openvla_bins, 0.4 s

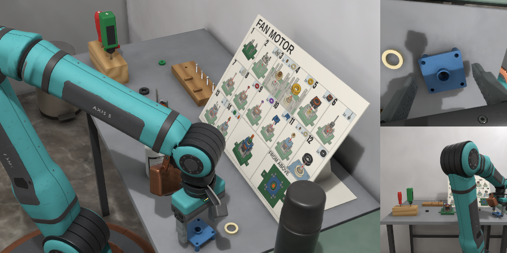R 17 219 1086, 0 78 63, -75 41 -52, 79. Camera 889, 0 -78 -62

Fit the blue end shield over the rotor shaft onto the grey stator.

129 135 133 128 128 128 181
